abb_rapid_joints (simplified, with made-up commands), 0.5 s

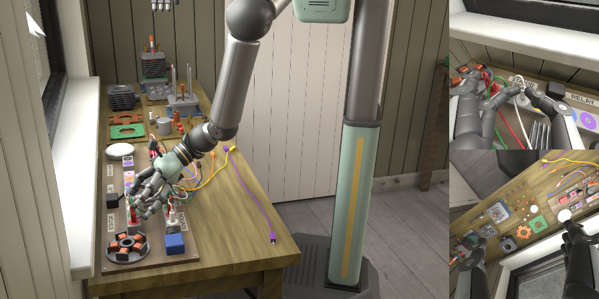R joints 127 -2 -118 79 -68 42 80, 545 39 455, 0 0 -100, 0 100 0, 126, tips 0 -75 145, 23 74 147, 0 74 147, -23 74 147. L joints 53 71 -129 88 37 -53 -155, 447 639 74, 65 58 -49, 66 -75 -1, 5, tips 0 10 143, 23 -78 145, 0 -13 146, -23 -77 145. Torso joints 910. Base. Camera -32 1587 686, 22 -88 -43, -97 -24 -1
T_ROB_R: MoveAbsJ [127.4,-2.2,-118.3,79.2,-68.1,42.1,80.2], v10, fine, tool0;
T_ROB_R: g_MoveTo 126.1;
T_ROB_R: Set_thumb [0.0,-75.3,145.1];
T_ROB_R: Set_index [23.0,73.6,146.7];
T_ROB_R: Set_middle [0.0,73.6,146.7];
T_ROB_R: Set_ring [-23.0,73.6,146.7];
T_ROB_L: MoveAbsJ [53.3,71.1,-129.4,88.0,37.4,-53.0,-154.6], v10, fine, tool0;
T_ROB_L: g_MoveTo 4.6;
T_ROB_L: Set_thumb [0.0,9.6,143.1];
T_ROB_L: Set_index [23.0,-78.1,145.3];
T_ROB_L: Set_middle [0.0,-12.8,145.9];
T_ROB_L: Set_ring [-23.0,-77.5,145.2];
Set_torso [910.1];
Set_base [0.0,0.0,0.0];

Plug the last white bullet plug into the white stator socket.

T_ROB_R: MoveAbsJ [127.2,-3.2,-118.8,77.9,-68.1,42.6,79.7], v20, fine, tool0;
T_ROB_L: MoveAbsJ [52.0,69.3,-128.6,85.1,35.6,-52.6,-151.9], v30, fine, tool0;
T_ROB_L: g_MoveTo 0.0;
T_ROB_L: Set_thumb [0.0,-12.9,130.5];
T_ROB_L: Set_index [23.0,-78.1,145.4];
T_ROB_L: Set_middle [0.0,24.3,122.8];
T_ROB_L: Set_ring [-23.0,-77.7,145.2];
Set_base [0.1,0.1,0.0];
